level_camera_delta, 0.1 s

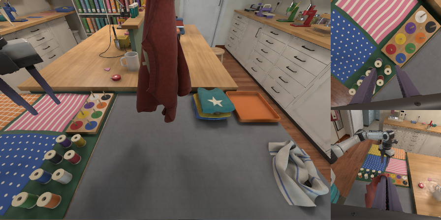R 12 -48 286, -82 57 -1, -1 0 100, 3. L -368 257 272, 0 100 0, 64 0 77, 49. Base. Head 0 46. Camera 1257, 0 72 70, 100 0 0

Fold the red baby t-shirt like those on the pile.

R500500500500500500497 L506493501498496493500 B500500500 E500501
